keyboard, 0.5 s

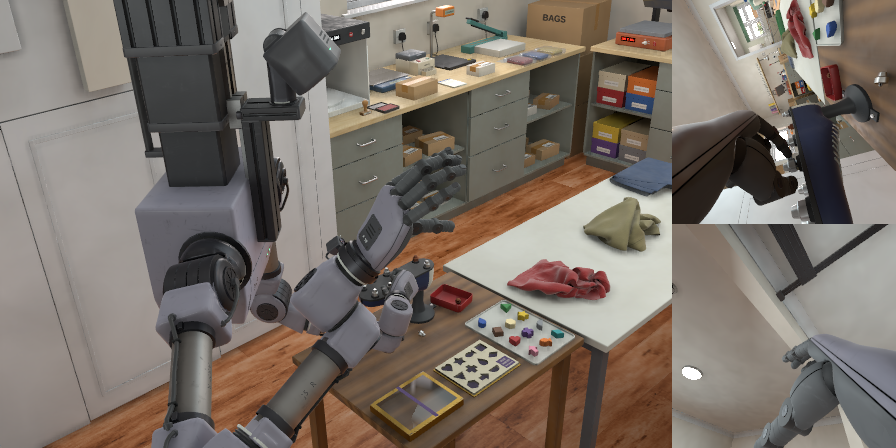R 124 402 846, 95 -9 29, -2 -97 -23, 96, tips 15 -12 123, 26 105 124, 5 106 125, -16 106 122, -40 102 103. L 82 1039 1617, -47 28 84, -83 20 -52, 13, tips 14 -28 124, 22 -67 125, 5 -44 67, -12 -42 59, -28 -39 54. Base. Camera 1232, -3 46 89, 100 7 0

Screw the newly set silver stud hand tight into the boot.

L> d10 r32 s18 index 0 1 0 middle 0 1 5 ring 0 1 3 little 0 1 4
